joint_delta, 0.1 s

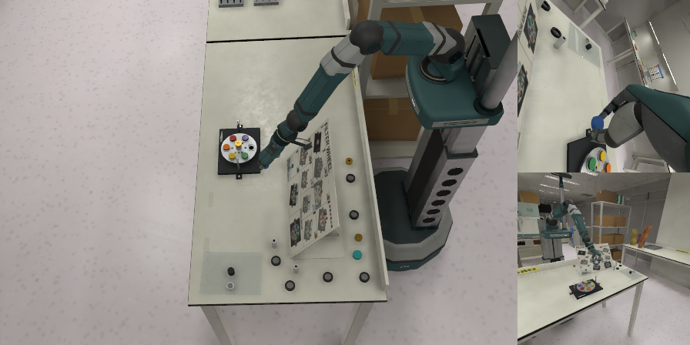R joints -18 57 92 -9 -30, 671 194 1047, 20 -25 -95, 75 66 -1, 12, tips 15 28 124, 15 66 125, 7 45 63. Torso joints 899. Base. Camera 649 1154 2565, 3 -52 -85, -100 4 -6

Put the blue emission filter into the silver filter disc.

R547533477488496488t501509498i501491497m500500500 B500500500
